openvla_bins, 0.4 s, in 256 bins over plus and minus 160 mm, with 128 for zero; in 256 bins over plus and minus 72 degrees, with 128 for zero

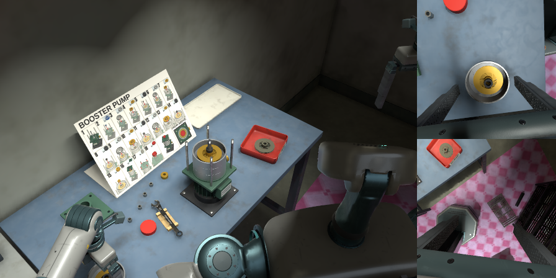R 547 -108 1079, 0 72 70, 99 -10 10, 128. L -298 381 1095, 0 72 70, 75 46 -47, 128. Base. Camera 1088, 0 -72 -69

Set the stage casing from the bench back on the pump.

128 128 128 128 128 128 255 128 146 143 128 128 128 254 128 128 128
